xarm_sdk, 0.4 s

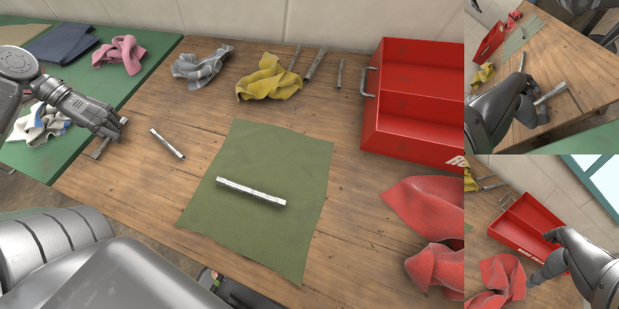R 458 -221 1004, 0 0 -100, 99 10 0, 96, tips 15 -12 123, 21 106 124, 4 106 125, -13 107 122, -28 104 102. L 259 524 799, 0 0 -100, -14 99 0, 15, tips 17 -26 107, 17 -68 108, 6 -43 74, -10 -40 66, -21 -39 60. Base. Head 30 47. Camera 177 41 1192, 40 34 -85, 49 -87 -12
right.set_servo_cartesian([458.3, -220.7, 1004.1, 179.8, 0.0, 95.8])
right.set_gripper_position(850)
right.move_thumb(14.9, -12.0, 123.1)
right.move_index(21.1, 105.6, 124.2)
right.move_middle(3.9, 106.3, 125.3)
right.move_ring(-12.5, 106.7, 121.6)
right.move_little(-28.2, 104.4, 102.2)
left.set_servo_cartesian([259.5, 524.2, 798.7, -180.0, 0.0, -172.1])
left.set_gripper_position(130)
left.move_thumb(16.8, -26.1, 106.9)
left.move_index(17.4, -68.2, 107.8)
left.move_middle(6.3, -43.5, 74.2)
left.move_ring(-9.8, -40.1, 66.4)
left.move_little(-21.3, -38.8, 59.8)
base.move(0.0, 0.0, 0.0)
head.move(30.0, 47.0)

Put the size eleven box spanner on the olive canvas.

right.set_servo_cartesian([458.0, -220.9, 1004.1, 179.8, 0.0, 95.8])
left.set_servo_cartesian([260.1, 524.3, 795.4, -180.0, 0.0, -172.1])
left.set_gripper_position(129)
left.move_thumb(16.8, -26.1, 105.9)
left.move_index(17.0, -68.1, 107.9)
left.move_middle(6.3, -43.5, 74.3)
left.move_ring(-9.9, -40.1, 66.0)
left.move_little(-20.9, -38.2, 59.7)
